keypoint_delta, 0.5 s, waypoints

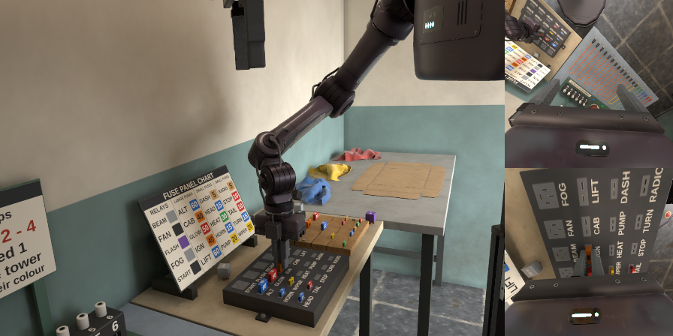R 45 443 855, 0 100 0, 88 0 -48, 8. L -4 -18 535, 0 100 0, 16 0 -99, 110. Base. Camera 498, -1 24 97, 100 5 0

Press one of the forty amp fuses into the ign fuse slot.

R500500499489499508510500497 L499500500501500500501500500 B500500500
